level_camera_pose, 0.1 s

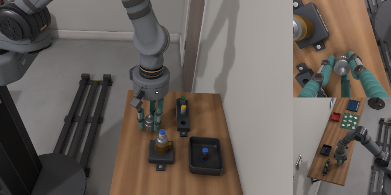R 13 610 571, 0 100 1, -96 0 -28, 36. Camera 637, 0 66 75, 100 0 0
R503652393500600501404500472036

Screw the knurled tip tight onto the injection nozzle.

R503644393500600501404500472000
